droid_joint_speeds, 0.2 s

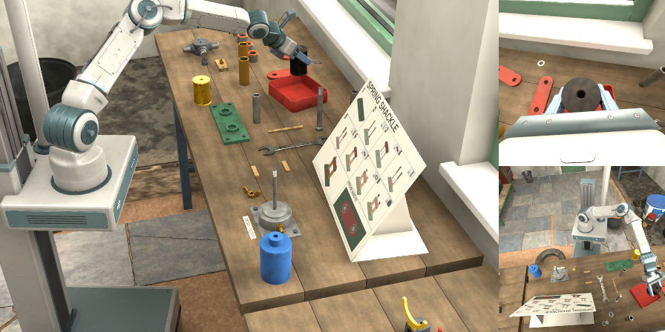R joints -66 57 -47 69 -118 -26 151, 668 517 140, 62 39 -68, 54 -84 1, 56. Torso joints 492. Base. Camera 626 -1486 1129, -6 81 -58, 100 5 -2

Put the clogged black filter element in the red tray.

[0.02, 0.01, 0.10, 0.09, 0.08, 0.12, -0.13, 0.54, 0.000, 0.000, 0.000, 0.00]
